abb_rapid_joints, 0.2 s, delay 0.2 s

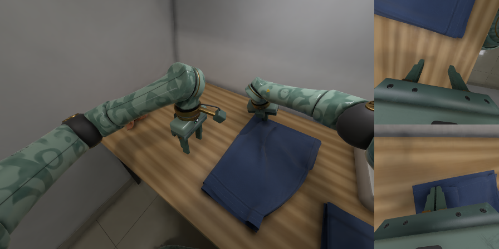R joints 99 19 -110 51 -140 94 -143, 694 -304 803, 19 -50 -84, -47 -80 37, 2. L joints 78 16 -62 105 128 -138 13, 451 22 891, -7 -13 -99, -86 50 -1, 60. Torso joints 227. Base. Head 7 47. Camera 195 9 1259, 67 8 -74, 12 -99 0
T_ROB_R: MoveAbsJ [98.5,18.7,-110.1,50.7,-140.5,94.4,-142.8], vmax, fine, tool0;
T_ROB_R: g_MoveTo 1.9;
T_ROB_L: MoveAbsJ [78.3,16.2,-62.2,105.0,128.3,-137.9,12.7], vmax, fine, tool0;
T_ROB_L: g_MoveTo 60.1;
Set_torso [226.5];
Set_base [0.0,0.0,0.0];
Set_head [6.9,47.5];

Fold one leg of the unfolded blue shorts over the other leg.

T_ROB_R: MoveAbsJ [98.7,18.9,-109.1,50.7,-139.9,93.6,-142.7], vmax, fine, tool0;
T_ROB_R: g_MoveTo 0.0;
Set_base [0.0,0.1,0.0];
